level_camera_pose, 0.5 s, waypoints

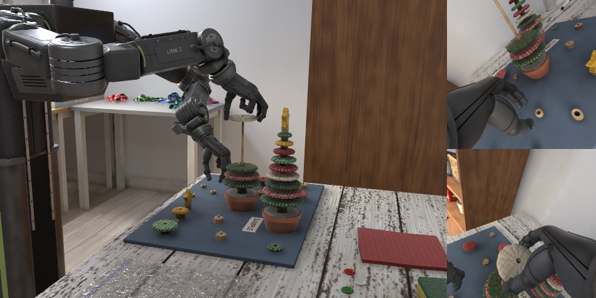R 49 167 1117, -2 94 34, 100 0 5, 66, tips 13 0 105, 20 78 106, 5 79 106, -9 35 47, -18 35 43. L -18 357 1239, -3 99 -13, -88 3 47, 25, tips 13 -20 104, 20 -58 105, 6 -58 105, -8 -34 56, -18 -33 50. Base. Camera 409, 0 22 98, 100 -1 0
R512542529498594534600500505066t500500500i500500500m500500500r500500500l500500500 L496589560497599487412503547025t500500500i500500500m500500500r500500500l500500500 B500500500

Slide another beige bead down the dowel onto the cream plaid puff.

R512563529498594534600500505051t500506500i500498500m500497500r500501501l501500501 L494596556497599487412503547024t500499500i500501500m500501500r501500500
